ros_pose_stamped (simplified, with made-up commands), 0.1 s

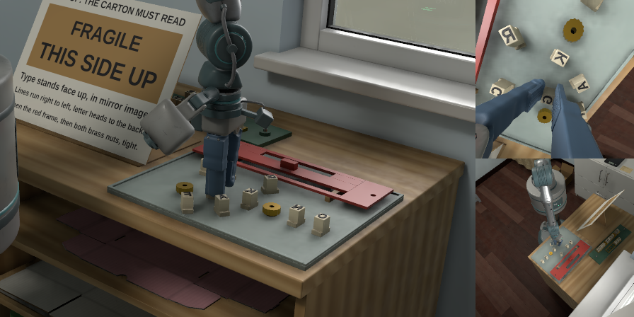R 463 -168 32, 0 -1 -100, -86 -51 1, 19. Base. Camera -241 -1151 576, 56 74 -37, 81 -58 6
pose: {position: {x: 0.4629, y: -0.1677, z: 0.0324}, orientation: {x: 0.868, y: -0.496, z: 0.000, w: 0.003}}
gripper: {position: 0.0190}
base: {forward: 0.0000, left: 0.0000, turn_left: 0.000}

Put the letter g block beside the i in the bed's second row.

pose: {position: {x: 0.4630, y: -0.1674, z: 0.0513}, orientation: {x: 0.868, y: -0.496, z: 0.001, w: 0.003}}
gripper: {position: 0.0140}
